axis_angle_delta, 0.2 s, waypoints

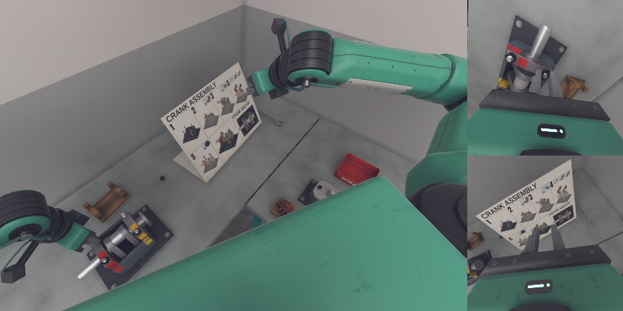R 535 -260 356, 69 11 -71, 16 -99 0, 25. L 379 290 123, 1 0 -100, 70 71 0, 16. Base. Head -22 54. Camera 123 -27 682, 54 -22 -81, -37 -93 0

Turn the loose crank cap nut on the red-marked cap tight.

right position: 0.0 0.1 0.0; rotation: -0.75 -0.65 -0.14 0.1
left position: 0.0 0.0 0.1; rotation: 0.10 0.00 0.99 3.3; gripper: 2.5
base: 0.0 0.0 0.0
head: -0.1 0.0
